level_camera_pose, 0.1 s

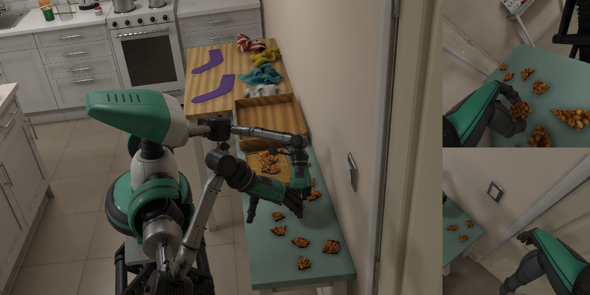R 29 808 919, 3 100 0, 98 -3 17, 96, tips 15 -12 123, 21 106 124, 4 106 125, -13 107 122, -28 104 102. L 137 1186 1403, 0 100 -2, 16 2 99, 39, tips 15 -18 124, 24 -70 125, 7 -74 126, -10 -41 63, -21 -39 56. Base. Camera 1229, -7 54 84, 99 12 0
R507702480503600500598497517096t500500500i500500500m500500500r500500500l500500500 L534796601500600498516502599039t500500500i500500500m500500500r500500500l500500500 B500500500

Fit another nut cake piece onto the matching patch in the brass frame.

L532791605500600498516502599024t500497500i500502500m500502500r499499499
